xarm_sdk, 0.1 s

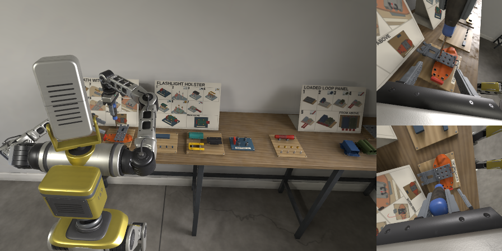R 498 33 185, 0 0 -100, -100 7 -1, 29. L 477 104 87, 23 -79 -57, -96 -28 0, 80. Base. Camera -571 -389 916, 80 0 -60, 3 -100 4
right.set_servo_cartesian([498.1, 33.0, 185.0, -179.7, -0.2, -94.2])
right.set_gripper_position(223)
left.set_servo_cartesian([476.8, 103.8, 87.2, -179.8, -55.2, -74.0])
left.set_gripper_position(615)
base.move(0.0, 0.0, 0.0)

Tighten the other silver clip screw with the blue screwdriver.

right.set_servo_cartesian([498.4, 33.9, 190.0, -179.7, -0.2, -88.7])
right.set_gripper_position(156)
left.set_servo_cartesian([477.1, 103.9, 87.3, -179.8, -55.2, -74.0])
